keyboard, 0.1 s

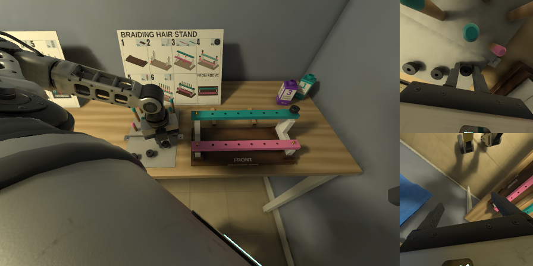R 303 200 17, 0 100 0, -80 0 60, 110. L -127 470 312, 0 100 0, 96 0 28, 30. Base. Head 37 53. Camera 491, 0 79 61, 100 0 0

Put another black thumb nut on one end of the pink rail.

L> x30
